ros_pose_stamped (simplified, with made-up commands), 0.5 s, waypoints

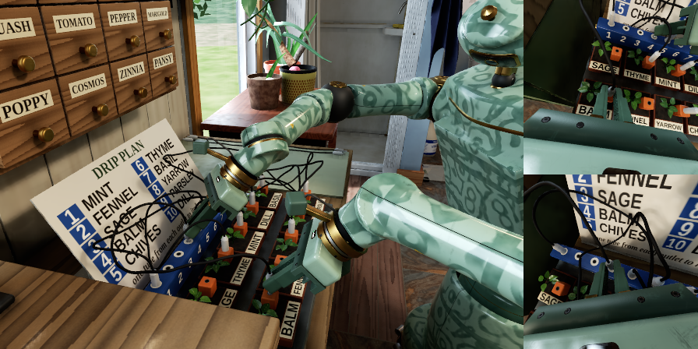R 797 71 69, 67 12 -73, 16 -99 -1, 11. L 662 227 70, 64 -25 -73, -35 -94 1, 12. Base. Camera 722 661 463, -9 -89 -44, -99 10 -1
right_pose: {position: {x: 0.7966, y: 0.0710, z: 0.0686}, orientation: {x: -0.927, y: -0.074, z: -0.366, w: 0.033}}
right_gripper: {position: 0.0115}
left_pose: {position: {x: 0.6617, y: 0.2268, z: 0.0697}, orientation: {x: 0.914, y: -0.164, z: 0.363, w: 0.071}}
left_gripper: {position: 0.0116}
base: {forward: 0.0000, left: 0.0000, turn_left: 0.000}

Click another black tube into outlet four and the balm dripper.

right_pose: {position: {x: 0.7970, y: 0.0713, z: 0.0531}, orientation: {x: -0.928, y: -0.074, z: -0.364, w: 0.032}}
right_gripper: {position: 0.0000}
left_pose: {position: {x: 0.6622, y: 0.2274, z: 0.0556}, orientation: {x: 0.915, y: -0.164, z: 0.361, w: 0.069}}
left_gripper: {position: 0.0003}
base: {forward: -0.0001, left: 0.0000, turn_left: 0.000}
